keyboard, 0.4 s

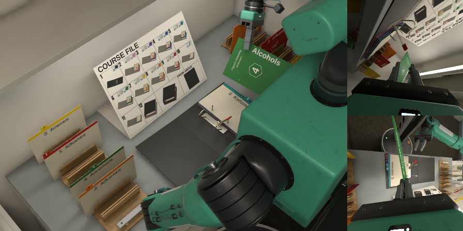R 256 976 1048, -11 84 -53, -52 -51 -69, 2. L 241 1127 802, -27 -7 96, -57 -79 -22, 28. Base. Camera 2086, 0 79 61, 100 0 0

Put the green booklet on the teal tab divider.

R> a30 f57 s7 k7 e15 j5 x2 L> d31 f8 w20 i14 q1 l4
